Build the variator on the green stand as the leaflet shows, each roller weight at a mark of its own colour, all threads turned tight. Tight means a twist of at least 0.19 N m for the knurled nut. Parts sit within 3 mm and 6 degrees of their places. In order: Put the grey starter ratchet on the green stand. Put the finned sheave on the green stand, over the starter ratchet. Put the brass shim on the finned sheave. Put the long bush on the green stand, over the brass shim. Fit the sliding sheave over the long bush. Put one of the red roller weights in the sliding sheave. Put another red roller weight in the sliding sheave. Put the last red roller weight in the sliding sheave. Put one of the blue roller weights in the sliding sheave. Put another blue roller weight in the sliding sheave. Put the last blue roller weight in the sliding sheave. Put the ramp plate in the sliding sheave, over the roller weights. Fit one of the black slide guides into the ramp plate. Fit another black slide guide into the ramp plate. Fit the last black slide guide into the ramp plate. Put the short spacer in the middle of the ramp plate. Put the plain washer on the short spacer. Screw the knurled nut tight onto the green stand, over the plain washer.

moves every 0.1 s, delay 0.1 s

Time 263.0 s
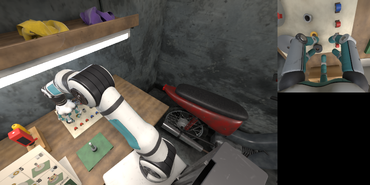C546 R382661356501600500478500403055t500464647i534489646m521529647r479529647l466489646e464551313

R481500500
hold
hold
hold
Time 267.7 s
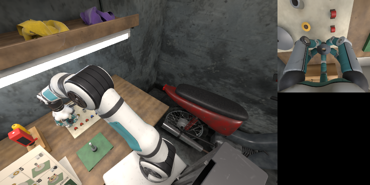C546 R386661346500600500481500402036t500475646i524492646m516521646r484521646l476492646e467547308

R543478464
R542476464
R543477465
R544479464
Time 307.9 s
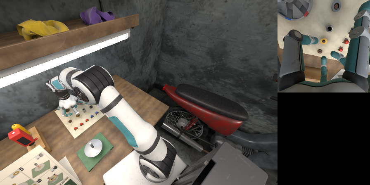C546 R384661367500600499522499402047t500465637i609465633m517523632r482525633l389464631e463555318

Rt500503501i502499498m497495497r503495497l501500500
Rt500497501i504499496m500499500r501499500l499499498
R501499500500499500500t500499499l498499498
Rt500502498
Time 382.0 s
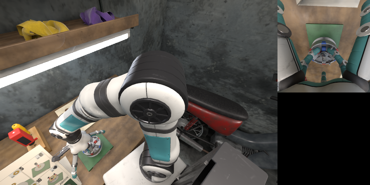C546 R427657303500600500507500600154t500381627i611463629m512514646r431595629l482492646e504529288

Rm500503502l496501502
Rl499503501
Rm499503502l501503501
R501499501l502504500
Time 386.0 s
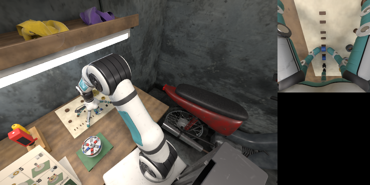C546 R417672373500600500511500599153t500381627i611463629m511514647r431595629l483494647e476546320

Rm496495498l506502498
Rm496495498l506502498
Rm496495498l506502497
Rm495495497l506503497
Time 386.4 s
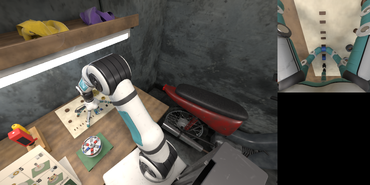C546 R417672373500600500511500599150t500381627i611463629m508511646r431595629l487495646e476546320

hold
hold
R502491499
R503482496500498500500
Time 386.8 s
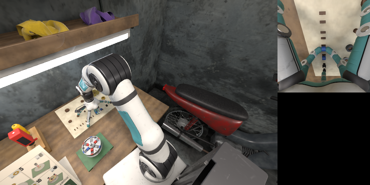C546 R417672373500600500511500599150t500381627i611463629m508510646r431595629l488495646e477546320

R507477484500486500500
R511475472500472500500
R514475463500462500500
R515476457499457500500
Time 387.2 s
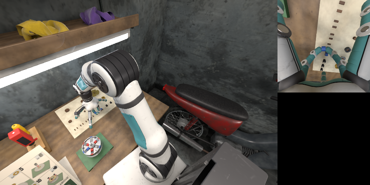C546 R420662364500600501482499598150t500381627i611463629m508510646r431595629l488495646e482540313

R514476455499456500500
R513476455500456500500
R513479454500455499500
R515483453499455499500
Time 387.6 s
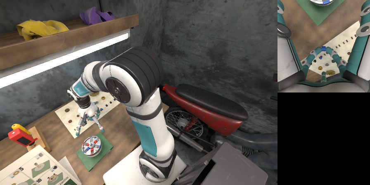C546 R425652344499600501424499565150t500381627i611463629m508510646r431595629l488495646e495532299

R518489453499456499500
R520494452499456500500
R520498452499455500500
R519500453499457499500
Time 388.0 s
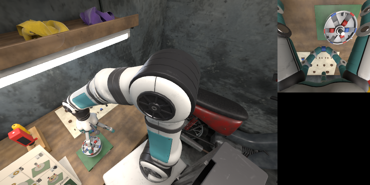C546 R433648323499600501400499501150t500381627i611463629m508510646r431595629l488495646e509529289

R515506461499467499500
R510510473499478500500
R505507486499489500500
R501502496499497500500
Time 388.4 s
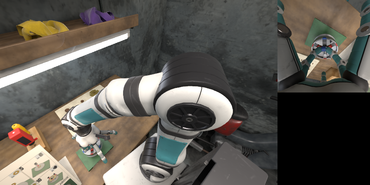C546 R438651308500600500410500457150t500381627i611463629m508510646r431595629l488495646e517528285

hold
hold
hold
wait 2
R502503501500499500500
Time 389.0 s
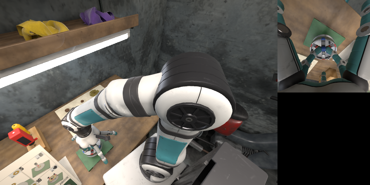C546 R438651308500600500410500457150t500381627i611463629m508510646r431595629l488495646e517528285

R502507502500498500500
R501509501
R501508500
R501507500
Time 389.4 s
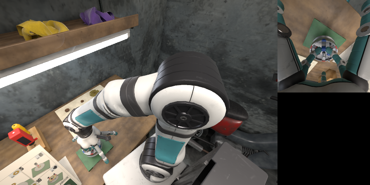C546 R438654308500600500411500455150t500381627i611463629m508510646r431595629l488495646e515528285

R501506501
R501504501
hold
hold
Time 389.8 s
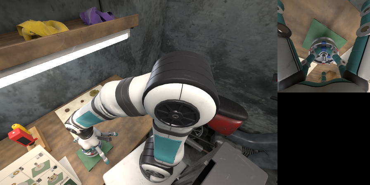C546 R438657308500600500411500455150t500381627i611463629m508510646r431595629l488495646e513528286

Rm502503500l496499500
hold
Rm502503500
Rm503503500l496499500
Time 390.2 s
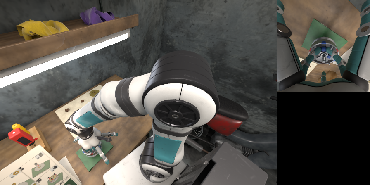C546 R438657308500600500411500455151t500381627i611463629m509512646r431595629l485494646e513528286

Rm503503500l496498500
Rm502502500
Rl495498501
Rm500502501l494499502
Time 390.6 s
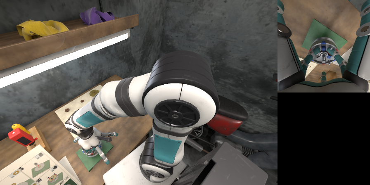C546 R438657308500600500411500455153t500381627i611463629m512514646r431595629l483493645e513528286

Rm500503502l494500502
Rm500504502l496501502
Rm500504502l499503501
Rm501504502l502504500
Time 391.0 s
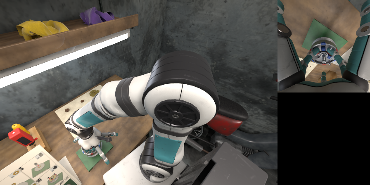C546 R438656308500600500411500455154t500381627i611463629m511515646r431595629l480493646e513528286

Rl503504500
Rm502503501l504503500
Rl503500500
Rm502503500l502497500
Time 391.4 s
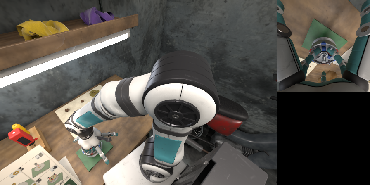C546 R438656308500600500411500455154t500381627i611463629m512515647r431595629l483496646e513528286

Rm502502500l499496500
Rm501501500l498498500
R501498500m501500500l495498500
R501491500m499498500l494499500
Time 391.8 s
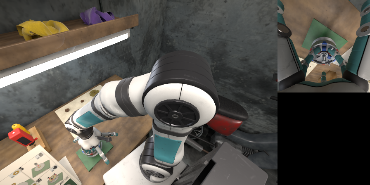C546 R438656308500600500411500455155t500381627i611463629m513516646r431595629l484493646e513528286

R501484503500499500500m498497500l497500500
R500479514500495500500m499498500l500501500
R499478527500491500500m499500500
R497487542500485500500m500501500
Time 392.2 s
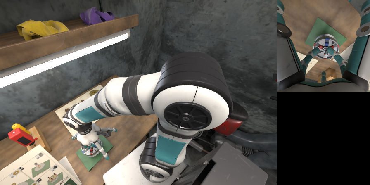C546 R438649312500600500413500450153t500381627i611463629m511514646r431595629l480493646e517528285

R494498553500480500500m500502500
R491506557501479500500
R490510557501478500500l500500501
R489513556501478500500
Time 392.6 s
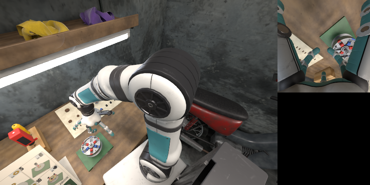C546 R435649335500600499432499427154t500381627i611463629m511516646r431595629l481493646e508529289

R489515555501478500500
R489516555501478500500
R490516555501479501500
R490514555501479501500
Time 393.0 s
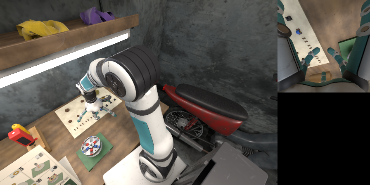C546 R429656359500600499460499408154t500381627i611463629m511516646r431595629l481493647e494533303

R491513553501479500500
R493514542502484500500
R495515528502489501500
R497509514
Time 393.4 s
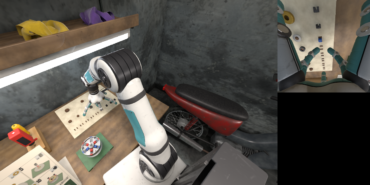C546 R426662379500600499486499401154t500381627i611463629m511516646r431595629l481493647e484541318

hold
hold
R501500499500500500500
hold
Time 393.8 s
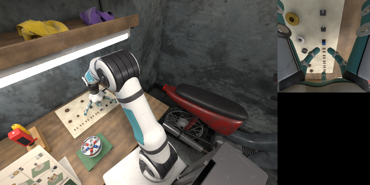C546 R425664382500600500489500401154t500381627i611463629m511516646r431595629l481493647e483543320

hold
hold
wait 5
R502508500500497500500
R502518500500494500500
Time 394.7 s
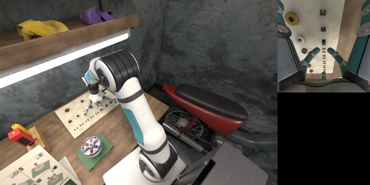C546 R425664382500600500489500401154t500381627i611463629m511516646r431595629l481493647e482544321

R502519501
R501514500
R501508499
hold
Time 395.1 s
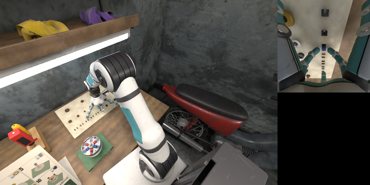C546 R425672382500600500494500400154t500381627i611463629m511516646r431595629l481493647e480546323

hold
hold
Rm498496500l504502500
hold
Rl505502499
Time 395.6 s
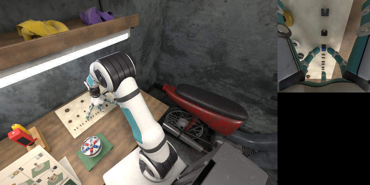C546 R425672382500600500494500400154t500381627i611463629m511515647r431595629l482494647e480546324

Rm497496499l506502498
Rm496495498l506502497
Rm496495498l506502498
Rm496495498l506502498
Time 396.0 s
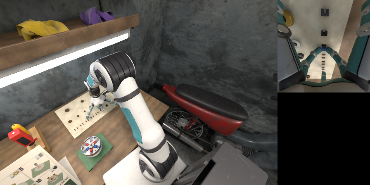C546 R425672382500600500494500400151t500381627i611463629m508511646r431595629l487495646e480546324

Rm495495497
Rl506503497
hold
hold
R502491499
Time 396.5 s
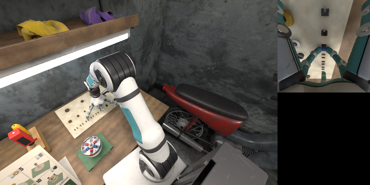C546 R425672382500600500494500400150t500381627i611463629m508510646r431595629l488495646e480546324

R502482496500498500500
R501477481500491500500
R500476464500484500500
R500474452500479500500
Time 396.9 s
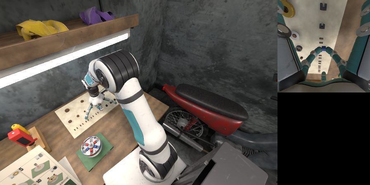C546 R425665376500600500503500400150t500381627i611463629m508510646r431595629l488495646e482543319

R500473447500475500500
R499472447499474500500
R500473447499474500500
R502480445499474500500
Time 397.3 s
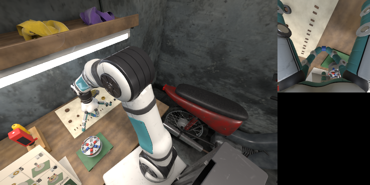C546 R424653353500600501540500408150t500381627i611463629m508510646r431595629l488495646e491534304

R505489442499474500500
R508495441499474500500
R510498443499475500500
R510503453499480500500
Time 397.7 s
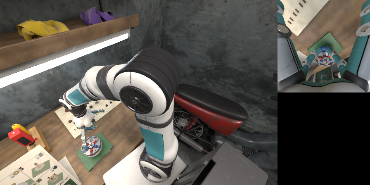C546 R426649328500600501573500431150t500381627i611463629m508510646r431595629l488495646e502530292

R508507467499487500500
R504506483499494500500
hold
hold
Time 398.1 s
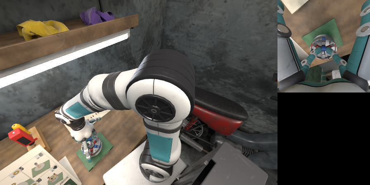C546 R429651316500600501583500445150t500381627i611463629m508510646r431595629l488495646e507529288

R501499501499500500500
hold
hold
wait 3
R501503500500501500500
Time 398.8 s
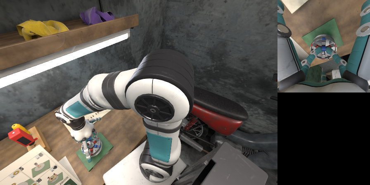C546 R429651316500600500583500445150t500381627i611463629m508510646r431595629l488495646e507529288

R500507500
R500508500500501500500
R501508500
R502507500
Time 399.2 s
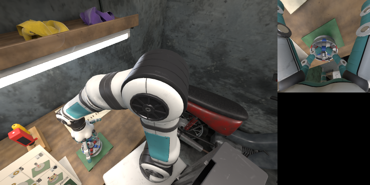C546 R428654316500600500583499444150t500381627i611463629m508510646r431595629l488495646e505529289

R502506500
hold
R501501501
hold
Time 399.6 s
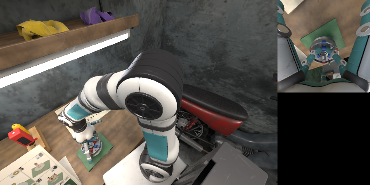C546 R429656316500600500582499443150t500381627i611463629m508510646r431595629l488495646e503529289

hold
Rm502503500l496499500
hold
Rm502503500
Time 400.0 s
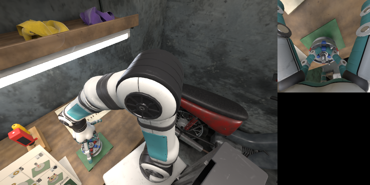C546 R429656316500600500582500443151t500381627i611463629m509511646r431595629l487495646e503530290

Rm502503500l496499500
Rm502503500l496499500
Rm503504501
Rm503505501l495498501
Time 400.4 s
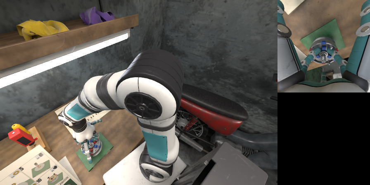C546 R429656316500600500582500443153t500381627i611463629m511513646r431595629l484494645e503530290

Rm504505502l494498502
Rm503505502l493498503
Rm502504502l495499503
Rm500504502l497501502
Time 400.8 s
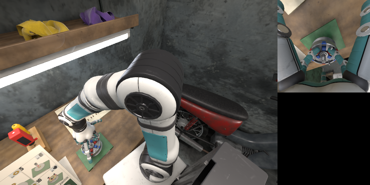C546 R428656316500600500582500443155t500381627i611463629m513516646r431595629l482492646e503530289

Rm499502502l499503502
Rm497501501l501504501
Rm496499500l502505500
Rm496498499l502505499
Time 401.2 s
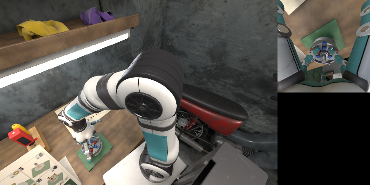C546 R428656316500600500582500443155t500381627i611463629m512516648r431595629l481493648e503529290

Rm497497498l502505498
R502499499m500499499l499504499
R501491499m502500500l496502500
R501482500m503501500l496500500
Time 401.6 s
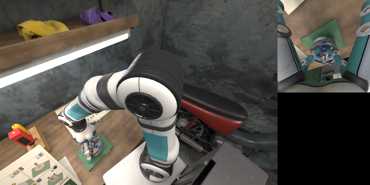C546 R429656316500600500582499443152t500381627i611463629m509514646r431595629l484496646e503529289

R501477500l496497500
R501478500m501502500l499497500
R501486500
hold
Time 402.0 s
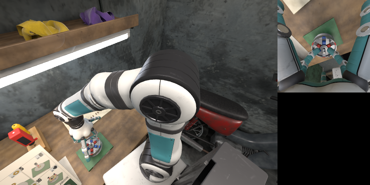C546 R428647316500600500582500443154t500381627i611463629m511515646r431595629l480494646e509529288

R501499501l501500500
hold
Rm501501500l500500501
Rt500504504m506508504r502497504l487495505
Rt500513510i501500500m519527507r507490509l456486507
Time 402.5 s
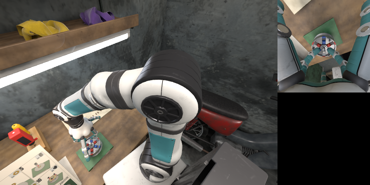C546 R429647316500600500582500443155t500381627i611463629m512516646r431595629l481494647e509529287

Rt500522516m530541505r513482515l424475493
Rt500524515m531542499r514481514l425476482
Rt500517510m525534494r510486510
Rm515521494r506492505
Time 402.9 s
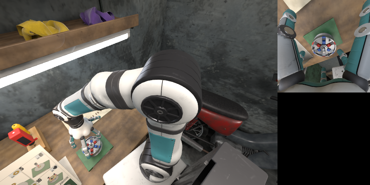C546 R429647316500600500582500443158t500404644i613463629m542557652r443578644l407470644e509529287

Rm508511496l488496491
Rl492497493
R500499502500501501500t500502500m500500499r502498500
R496494514500507501500t500505500m498497499r503496500
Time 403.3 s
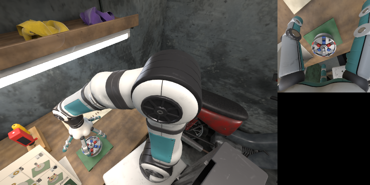C546 R429647316500600500582500443158t500410647i613463629m552572647r447573647l390464632e509529287

R491490528500514500500t500509500m495494499r505493500
R486496542500522500500t500510500m494492500r506492500
R483503551500529500500t500510500m494492500r506491500
R484509554500532500500t500508500m494491500r506491500
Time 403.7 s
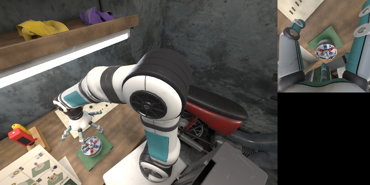C546 R424644327500600500569500428146t500419647i613463629m548566647r452566647l388463629e504529291

R486514554501532500500t500506500m494491500r506491500
R488518554501532500500t500505500m494491500r507491500
R489519553501532500500t500506500m494491500r507491500
R489520553501532500500t500507500m493491500r507491500
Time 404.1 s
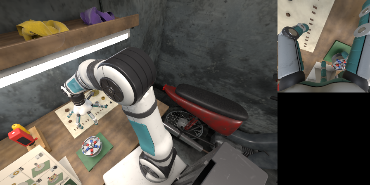C546 R418650351500600499526499404123t500428647i613463629m541556647r460555647l388463629e490534303

R489521553501532500500t500508500m493491500r506491500
R489520553501532500500t500508500m493491500r507491500
R489518553501532500500t500508500m493491500r507491500
R488515554502532501500t500508500m493490500r507490499
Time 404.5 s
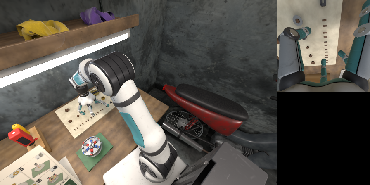C546 R412660374501600499477499403100t500437647i613463629m533545647r467545647l388463629e478544318

R487511554502532501500t500508500m493490496r507490495
R486506555501532500500t500509500m493490492r507490491
R486502555501532500500t500510500m493491489r507491489
R487497550501529501500t500511498m494491489r506492490
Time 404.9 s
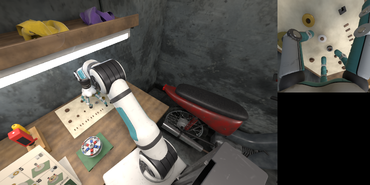C546 R406665399501600500433500425074t500447647i613463629m524533643r476533643l388463629e470559333

R488494545501526501500t500511494m498497494r503497494
R489496540501522501500t500511490m498497496r502497497
R491501534501517500500t500511488
R494503523500511500500t500509493m499499499
